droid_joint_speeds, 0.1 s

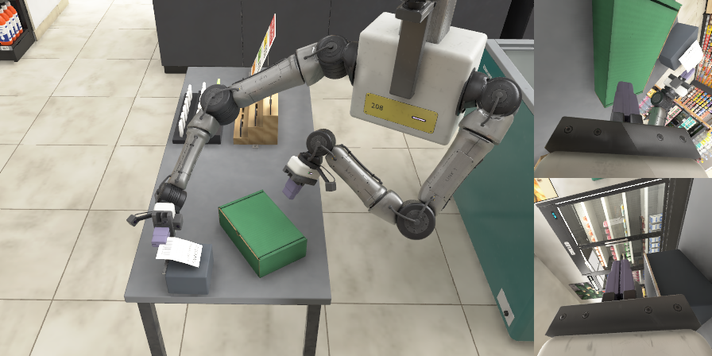R joints 54 52 -83 60 44 36 -59, 678 -416 116, 87 49 1, 1 0 -100, 0. L joints 40 -9 -75 107 10 -102 -34, 359 -198 150, 50 -27 -82, 73 -38 57, 0. Torso joints 370. Base. Camera 1305 299 1108, -65 -40 -65, -52 85 0

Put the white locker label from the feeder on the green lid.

[0.16, 0.41, -0.21, 0.80, -0.02, 0.03, -0.37, 1.00, -0.01, 0.01, -0.01, -0.01, -0.01, 0.02, 0.00, 1.00, 0.011, 0.000, 0.000, 0.00]
